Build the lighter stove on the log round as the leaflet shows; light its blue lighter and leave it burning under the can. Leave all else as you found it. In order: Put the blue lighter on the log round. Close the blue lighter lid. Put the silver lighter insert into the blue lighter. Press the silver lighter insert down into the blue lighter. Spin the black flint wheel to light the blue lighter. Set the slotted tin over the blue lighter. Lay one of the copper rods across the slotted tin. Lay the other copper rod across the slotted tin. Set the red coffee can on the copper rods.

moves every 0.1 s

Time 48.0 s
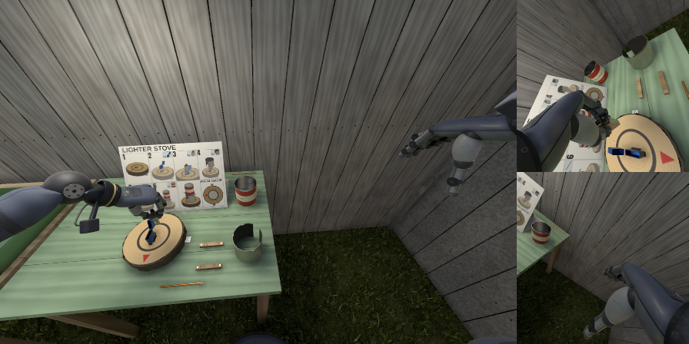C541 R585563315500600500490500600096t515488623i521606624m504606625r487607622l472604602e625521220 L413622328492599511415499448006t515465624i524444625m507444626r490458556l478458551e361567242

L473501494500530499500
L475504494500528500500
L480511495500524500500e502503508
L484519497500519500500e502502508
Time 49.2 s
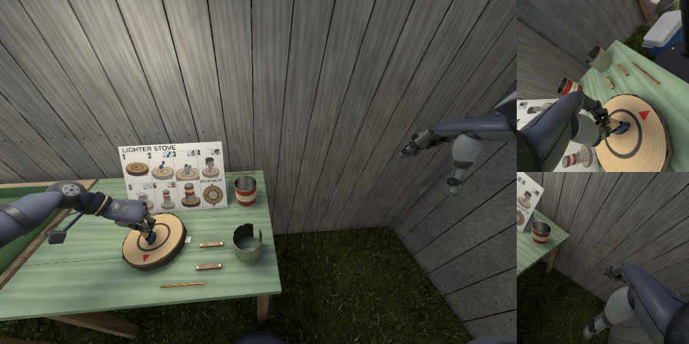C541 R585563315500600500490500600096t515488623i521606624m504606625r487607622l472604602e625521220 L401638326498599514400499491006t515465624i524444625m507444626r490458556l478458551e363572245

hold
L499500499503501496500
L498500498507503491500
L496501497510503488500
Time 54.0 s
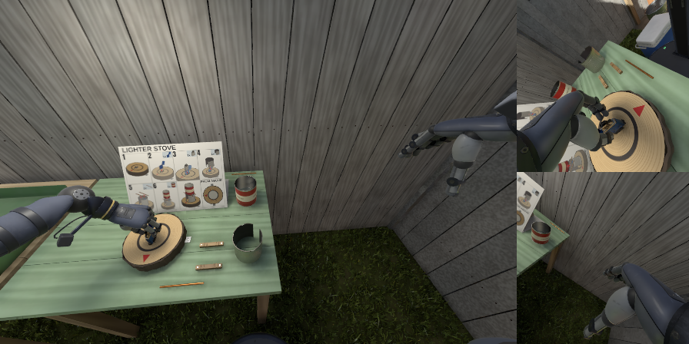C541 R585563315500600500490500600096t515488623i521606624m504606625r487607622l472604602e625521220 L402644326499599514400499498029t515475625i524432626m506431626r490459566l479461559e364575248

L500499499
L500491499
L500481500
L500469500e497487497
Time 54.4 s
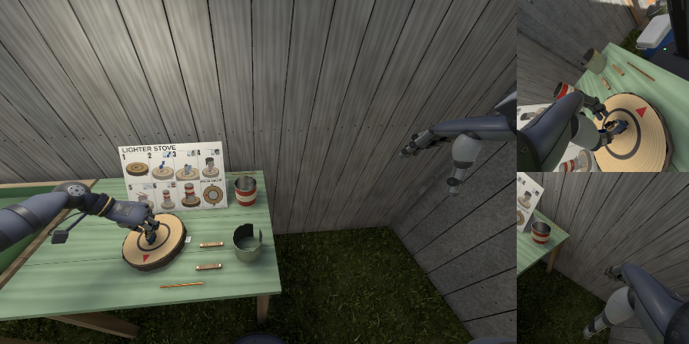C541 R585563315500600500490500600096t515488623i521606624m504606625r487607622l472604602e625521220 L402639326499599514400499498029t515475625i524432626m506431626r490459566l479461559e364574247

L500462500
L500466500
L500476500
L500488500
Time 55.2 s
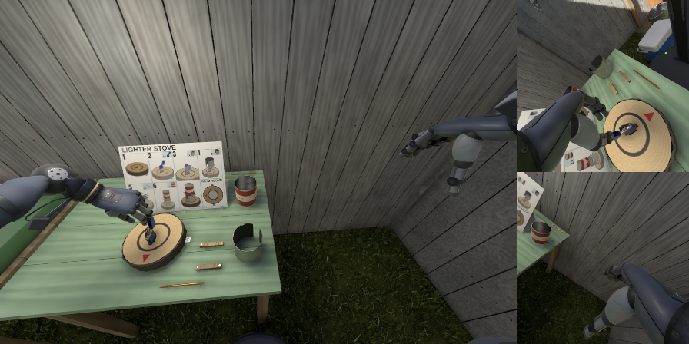C541 R585563315500600500490500600096t515488623i521606624m504606625r487607622l472604602e625521220 L402626326499599514400499498029t515475625i524432626m506431626r490459566l479461559e362569246

Lt515492499i501490501m500495501r500501501
Lt540475491i502464497m500480505r500502515l500502505
Lt550456477i503438482m499450499r497477547l497494528
Lt537443461i502440474m498426479r492425549l487461544
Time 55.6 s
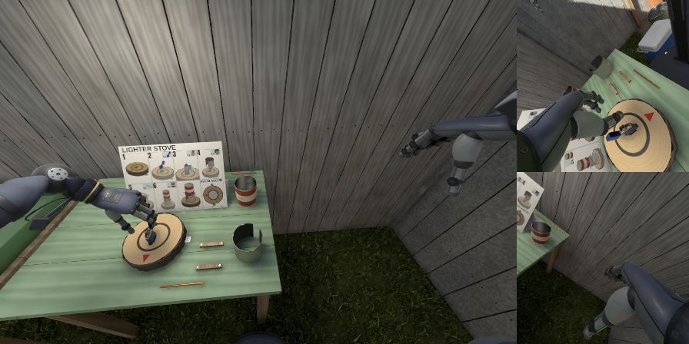C541 R585563315500600500490500600096t515488623i521606624m504606625r487607622l472604602e625521220 L402626326499599514400499498040t561445612i526384618m506397630r489454599l482459576e362569246

Lt503441455i501461476m498438473r493395514l478424526
Lt490461469i500484486l482424500
Lt491483486i499497497m499494494r500471486l493461491
Lt497500501i496507507m499507506r500498498l500491494
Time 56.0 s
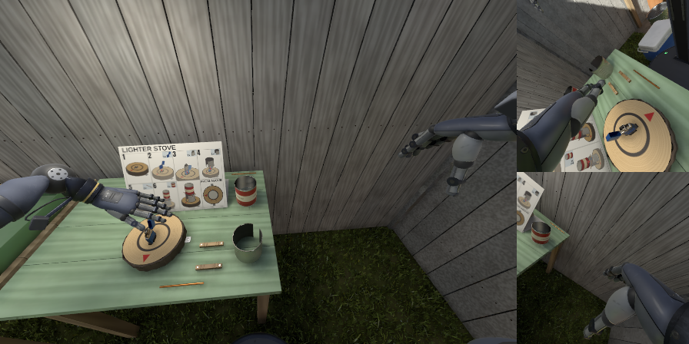C541 R585563315500600500490500600096t515488623i521606624m504606625r487607622l472604602e625521220 L402626326499599514400499498028t560398575i526359600m504350606r483362604l458385593e362569246

Lt498514510i491537525m499545521r501521513l501507504
Lt489528514i490569527m500589504r504569510l508539510
Lt476540509i495577517m502594467r507593477l516570490
Lt468544496i499558502m503561449r506573452l516566465
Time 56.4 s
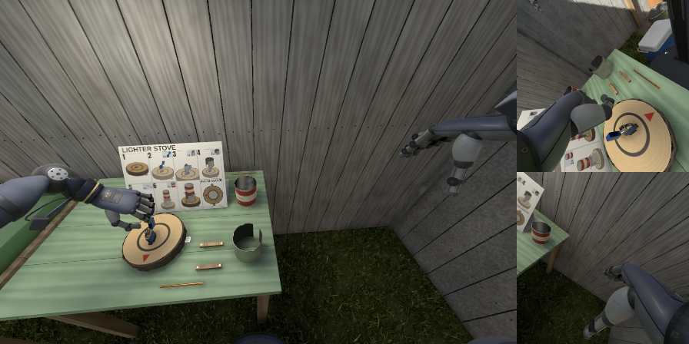C541 R585563315500600500490500600096t515488623i521606624m504606625r487607622l472604602e625521220 L402626326499599514400499498000t543430589i516432629m505448600r488446603l462446597e362569246

Lt474532494i501532496m502520462r504532455l518534457
Lt486517494i500512497
Lt494506497m500501497r500501493l501501492
L500501500499500500500t497502498i501503499r500499495l500500497
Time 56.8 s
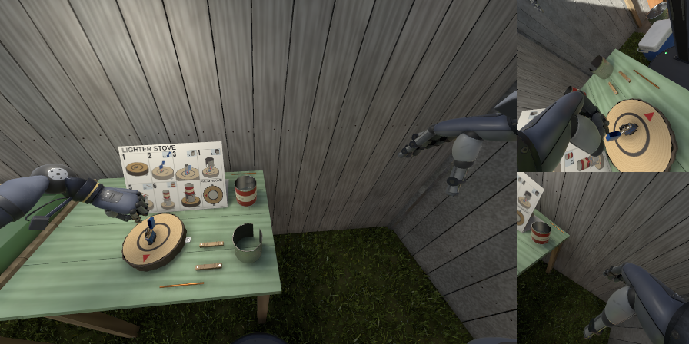C541 R585563315500600500490500600096t515488623i521606624m504606625r487607622l472604602e625521220 L402626326499599514400499498000t523455581i517452625m506457575r490460569l478462561e362569246

L500506501497499499500m500500499
L500513501495498499500i500499500
L500520502493496499500
L499523502492496500500i499498501
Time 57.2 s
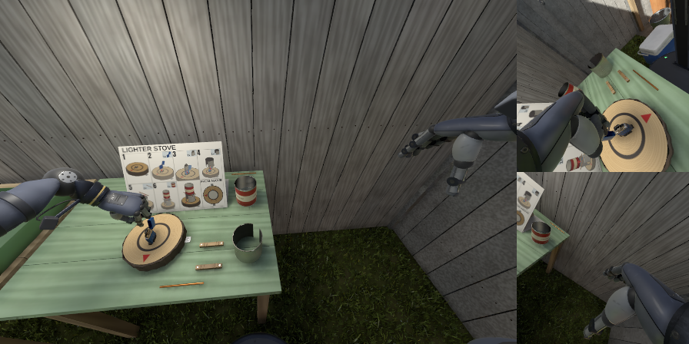C541 R585563315500600500490500600096t515488623i521606624m504606625r487607622l472604602e625521220 L401632326500600506400500494000t521456581i518454624m506456574r490459566l477461560e364571249

L499520502493497500500i500498501
L500516501496498500500
L500512500498499500500
L500509499
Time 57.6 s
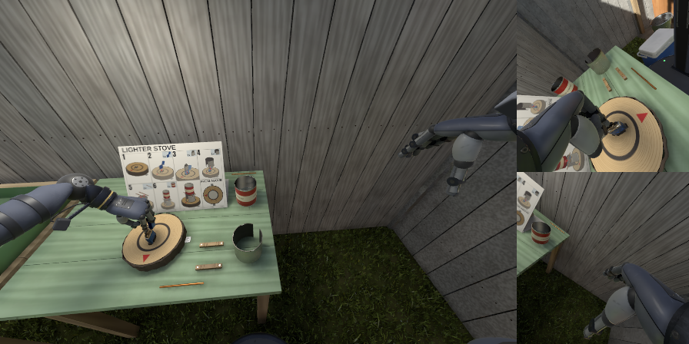C541 R585563315500600500490500600096t515488623i521606624m504606625r487607622l472604602e625521220 L401639326500600500400500492000t521456581i518452625m506456574r490459566l477461560e365574252

L500508500
L500509500
L500508500
L499509499i499499500
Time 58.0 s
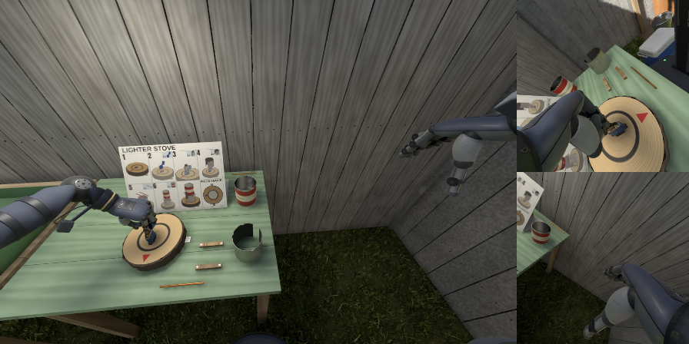C541 R585563316500600500490500600096t515488623i521606624m504606625r487607622l472604602e624521221 L401640327500600500400500492000t521456581i518455624m506456574r490459566l477461560e365575253

L498509499
Li499497501
Li499497501
L497508500
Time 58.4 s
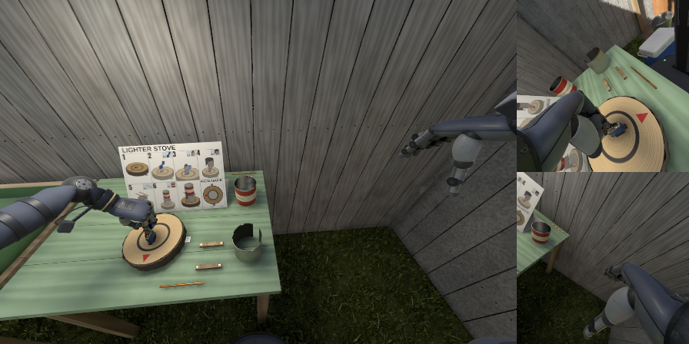C541 R585563316500600500490500600096t515488623i521606624m504606625r487607622l472604602e625521221 L402641327500600500400500492000t521456580i518455623m506456574r490459566l477461560e365575253

L497507500i499496501
L497501500
L497494500
L498483500i499495502
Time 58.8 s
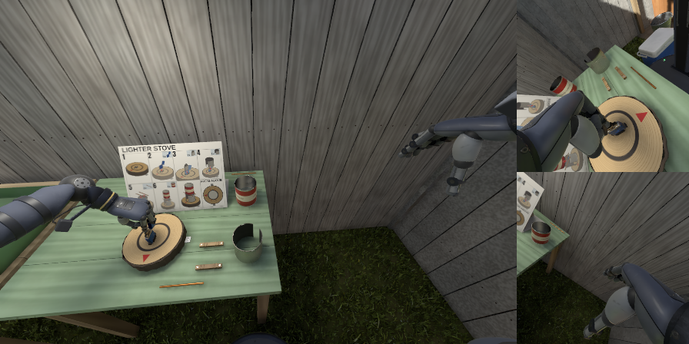C541 R585562315500600500490500600096t515488623i521606624m504606625r487607622l472604602e625521220 L401639326500600500400500492000t521456580i518454624m506456574r490459566l477461560e365574252

L500474499i499496501e497488496
L501475499i500498501
L500481499
L500491500
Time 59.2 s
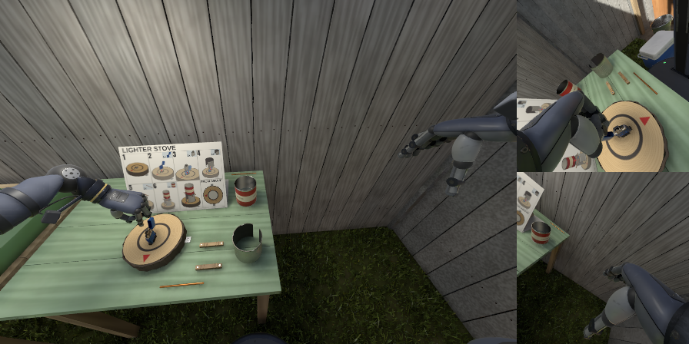C541 R585563316500600500490500600096t515488623i521606624m504606625r487607622l472604602e625521221 L401630326500600500400500492000t521456581i517452625m506456574r490459566l477461559e364571252

hold
hold
hold
L505499498497498496500
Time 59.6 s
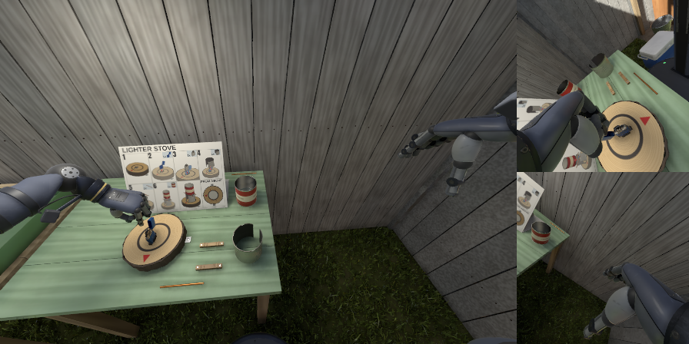C541 R585563315500600500490500600096t515488623i521606624m504606625r487607622l472604602e625521220 L401630326500600500400500492000t521456581i517452625m506456574r490459566l477461559e364571251

L510499495494496492500
L516500492489494488500
L521501489486492484500
L523501488484491482500
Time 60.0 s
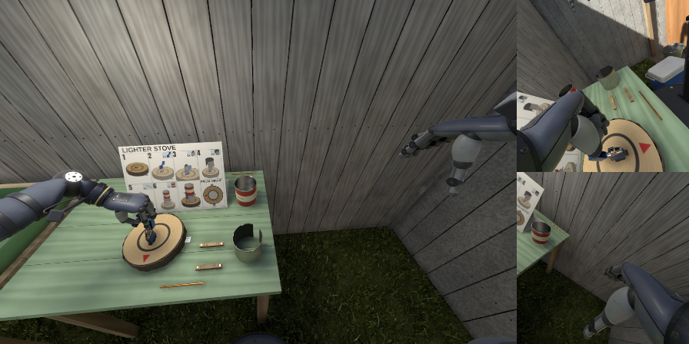C541 R585563315500600500490500600096t515488623i521606624m504606625r487607622l472604602e625521220 L410630321521596483404518480000t521456581i517452625m506456574r490459566l477461559e365573252

L524501487484491482500
L525501487484492482500
L525502486484491481500
L524502486483491481500
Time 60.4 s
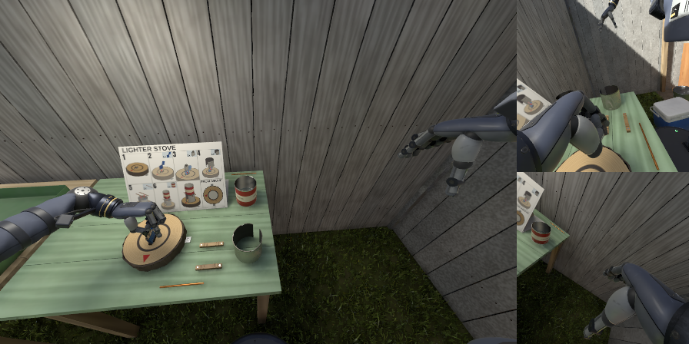C541 R585563315500600500490500600096t515488623i521606624m504606625r487607622l472604602e625521220 L422630315549580466415536461000t521456581i517452625m506456574r490459566l477461559e365578251

L523502486484491481500
L524502486484491482500
L525503486484491482500e502520488
L525504487484491482500e504527485
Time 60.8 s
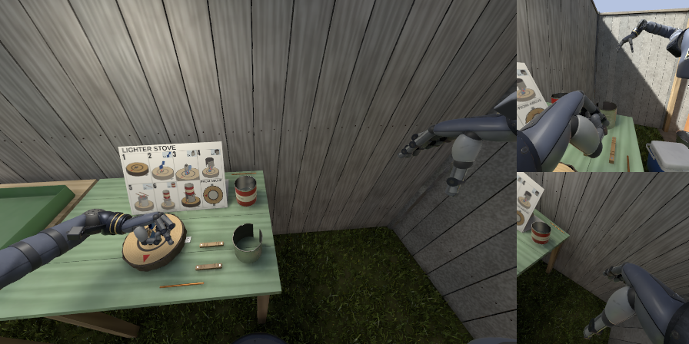C541 R585563315500600500490500600096t515488623i521606624m504606625r487607622l472604602e625521220 L434629309573554458433545441000t521456581i517452625m506456574r490459566l477461559e366584248

L523506488485492483500e507532483
L516511495489494487500e510531489
L510517503494496492500e513529498
L504519510497498496500e515526505
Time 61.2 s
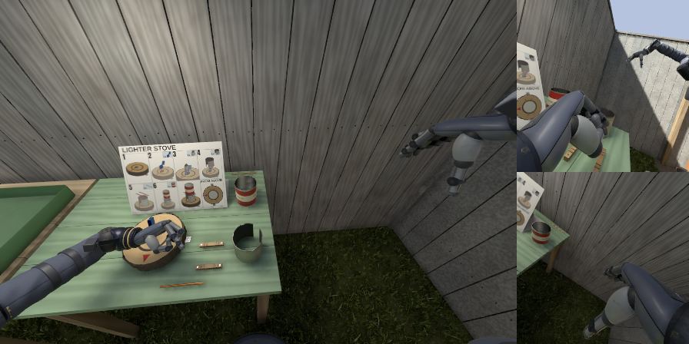C541 R585562315500600500490500600096t515488623i521606624m504606625r487607622l472604602e625521220 L440634308584535458446546430000t521456581i517452625m506456574r490459566l477461559e370597243

L501520513e516523508
L499516511e513517508
L499511507e509512506
L499507505e506508504
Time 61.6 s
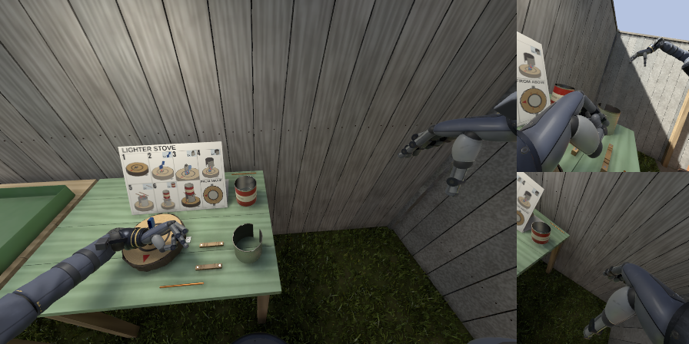C541 R585563315500600500490500600096t515488623i521606624m504606625r487607622l472604602e625521220 L440640312584534458446546429000t521456581i517452625m506456574r490459566l477461559e376605246

L500505503e505507502
hold
hold
hold
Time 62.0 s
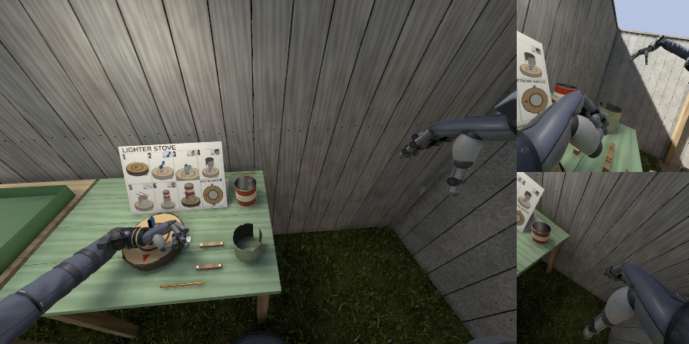C541 R585563316500600500490500600096t515488623i521606624m504606625r487607622l472604602e625521220 L440641313584535459446545429000t521456581i517452625m506456574r490459566l477461559e376606246

hold
L501510486475501497500e507513489
L502517474455501495500e510522477
L501515479466501495500e509518482
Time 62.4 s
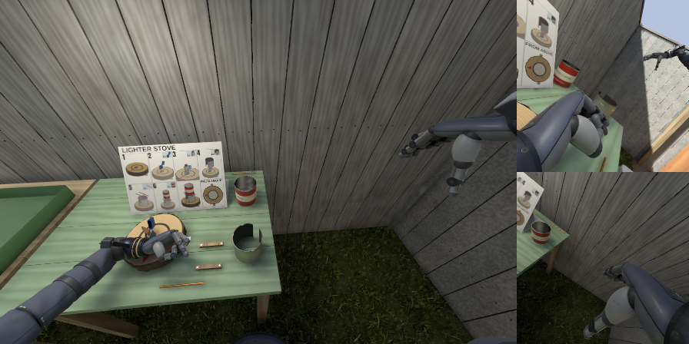C541 R585563315500600500490500600096t515488623i521606624m504606625r487607622l472604602e625521220 L440644306585514449447517417000t521456581i517452625m506456574r490459566l477461559e378611241

L500504493487500497500
hold
hold
hold
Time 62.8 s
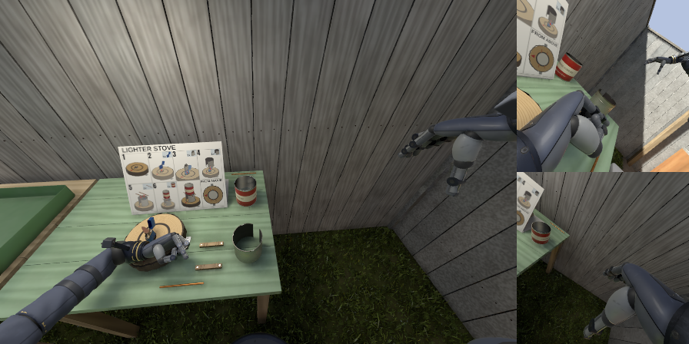C541 R585563315500600500490500600096t515488623i521606624m504606625r487607622l472604602e625521220 L440644305585510449448513416000t521456581i517452625m506456574r490459566l477461559e379612239

Lt499500508i499492502m500500504r500501501
Lt498509529i499473504m499499520r500502514l501502506
Lt495533543i501458503m498478542r498492537l501500526
Lt495551534i503452497m498445545r497456553l497475546
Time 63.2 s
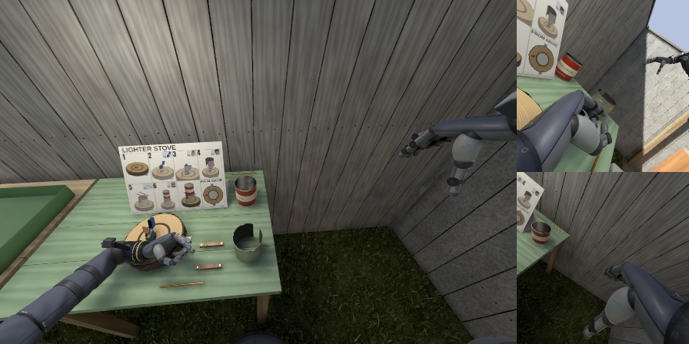C541 R585563315500600500490500600096t515488623i521606624m504606625r487607622l472604602e625521220 L441645305585510448447513416023t518472617i517419629m505448606r490459592l479464576e379612239

Lt496546516i505466495m499446530r496439542l493440538
Lt498529500m500462509r498447519l492439518
Lt499512498m500481500r501472502l497457497
Lr501486498l500483494
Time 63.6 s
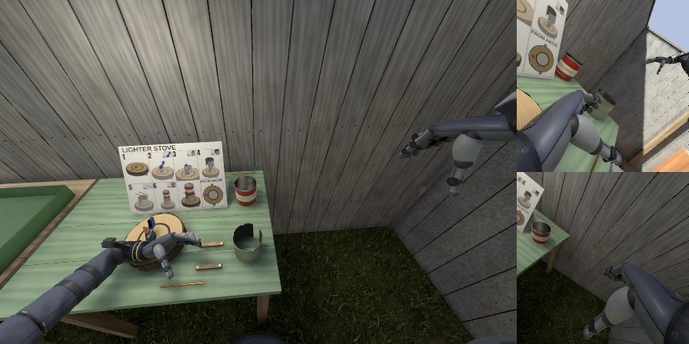C541 R585563315500600500490500600096t515488623i521606624m504606625r487607622l472604602e625521220 L440644305585510448447513416096t515511623i521394624m504397625r487399623l471400604e379612239

hold
Lt500491501i500511501m500508500r500503499l501506503
L503499501501498502500t500487501i500517501m500512500r500511499l501508504
L506497502501495506500t500485501m500512500e496498489
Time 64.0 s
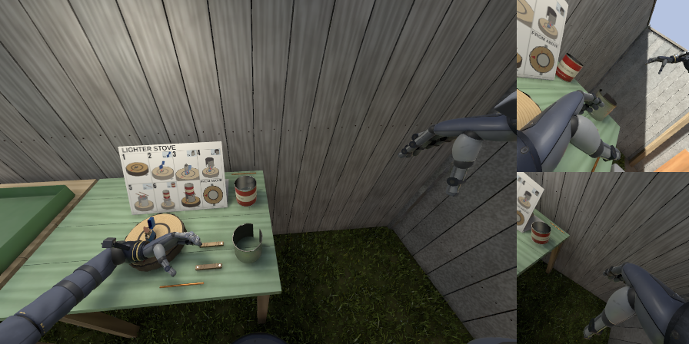C541 R585563315500600500490500600096t515488623i521606624m504606625r487607622l472604602e625521220 L441644306586513450449513415081t515502624i521407625m504403625r487402622l472403606e379612239

L510495505502491511500t500488500i500513500m500512500r500511500l501507503e492494482
L514494507503486515500t500488500i500514500m500512500r500512500l500507503
L517493509503483519500t500487500i500513500m500512500r500512500l500510502
L520493510503481521500t500488500i500512500m500512500r500512500l500511501
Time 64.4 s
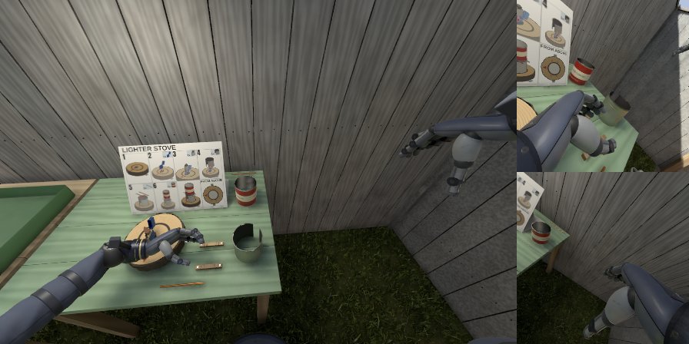C541 R585563315500600500490500600096t515488623i521606624m504606625r487607622l472604602e625521220 L447643309589532466463506407055t515489624i521421625m504416625r487415622l472411609e374607231

L520493511504482521500t500490500i500505500m500512500r500512500l500512500
L519493510504483519500t500493500i500504500m500505500r500510500l500511500
L514495508503487514500t500498500m500505500r500505500l500505500
L509496505502491509500t500498500m500503500r500503500l500504500
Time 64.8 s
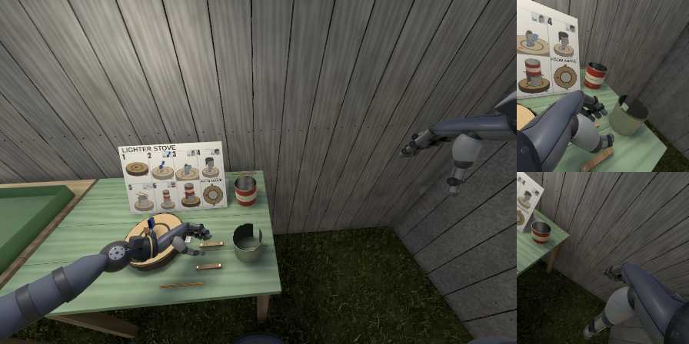C541 R585563315500600500490500600096t515488623i521606624m504606625r487607622l472604602e625521220 L455641314581558490485504401037t515479624i521428625m504426625r487427622l472425609e367594233

L506498503501493506500t501497499i500502500
L505497502500495505500t500499500i500501500
L506497501500496505500t501494499i500503500m500502499
L506498503501495506500t500501500i500499500m500500499
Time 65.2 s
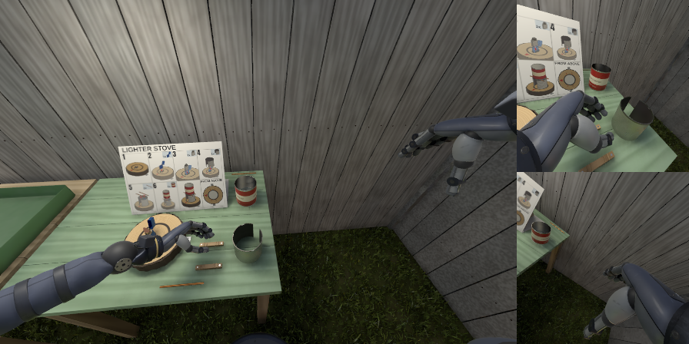C541 R585563315500600500490500600096t515488623i521606624m504606625r487607622l472604602e625521220 L457640315577564497492504400031t515476624i521430625m504429625r487428622l472426609e365589237

L507499503501494506500i500499500m500499500
L509498505500493508500
L515496508499488514500
L520494512497483519500
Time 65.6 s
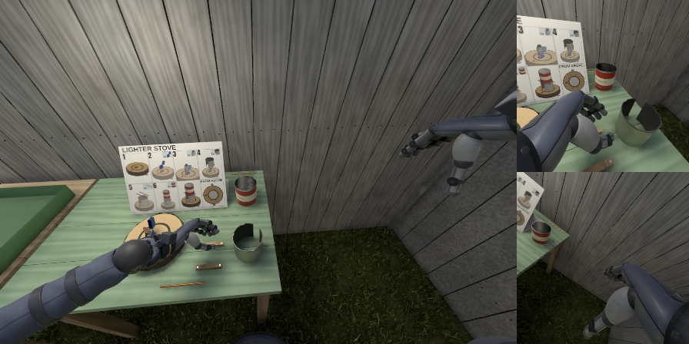C541 R585562315500600500490500600096t515488623i521606624m504606625r487607622l472604602e625521220 L462639319565576506506503400034t515478624i521429625m504428625r487428622l472426609e371600236

L522493515495480520500
L523493515493480520500m500501500e549540551
L524493515491481520500e557530561
L525493515490481521500e565520566
